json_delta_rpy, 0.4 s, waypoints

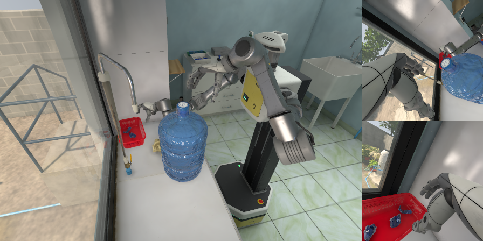R 787 -264 219, 40 -18 -90, 57 -72 40, 69, tips 12 8 134, 26 94 136, 7 94 135, -11 44 71. L 525 236 654, 30 5 -95, -53 84 -13, 95, tips 10 5 134, 25 -107 136, 7 -106 136, -11 -107 132. Camera 771 888 1044, -18 -77 -61, -97 23 0

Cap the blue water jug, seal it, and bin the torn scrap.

{"right": {"position": {"x": -19.3, "y": 0.9, "z": 9.9}, "rotation": {"roll": 0.1, "pitch": 1.4, "yaw": -0.1}, "thumb": {"thumb_x": -0.3, "thumb_y": -0.2, "thumb_z": -0.1}, "index": {"index_x": 0.0, "index_y": -0.1, "index_z": -0.1}, "middle": {"middle_x": 0.0, "middle_y": 0.2, "middle_z": 0.0}, "ring": {"ring_x": 0.0, "ring_y": 0.3, "ring_z": -0.5}}, "left": {"position": {"x": 0.7, "y": 0.3, "z": -0.3}, "rotation": {"roll": 0.1, "pitch": 0.0, "yaw": 0.0}, "thumb": {"thumb_x": 0.5, "thumb_y": 0.0, "thumb_z": 0.1}, "index": {"index_x": 0.5, "index_y": -0.2, "index_z": 0.0}, "middle": {"middle_x": -0.1, "middle_y": -1.0, "middle_z": 0.0}, "ring": {"ring_x": 0.0, "ring_y": -0.1, "ring_z": 0.0}}}
